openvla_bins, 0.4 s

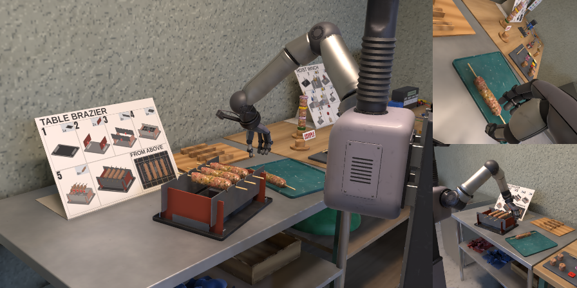R 124 26 1617, -3 95 30, 68 -20 71, 34, tips 13 16 104, 18 62 106, 3 62 105, -11 63 102. Base. Camera 641, 2 -95 -30

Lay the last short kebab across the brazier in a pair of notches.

160 154 178 128 145 133 107 128 128 128 128 128 128 128 128 128 128 128 128 128 128 128
